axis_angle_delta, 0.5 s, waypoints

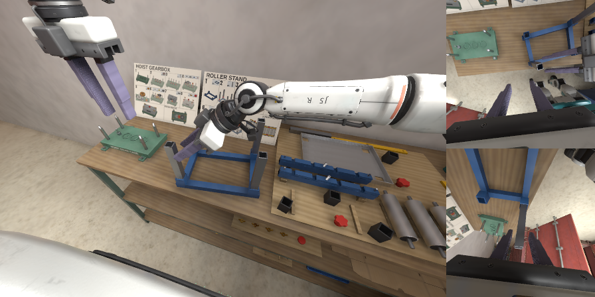R 414 222 204, -7 71 -70, -99 -11 0, 45. L 380 340 339, 0 0 -100, 0 -100 0, 50. Base. Head 15 45. Camera 148 22 525, 68 19 -71, 27 -96 0

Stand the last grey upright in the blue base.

right position: 1.5 -19.0 4.7; rotation: -0.08 -0.46 0.88 24.5
left position: 0.0 0.0 0.0
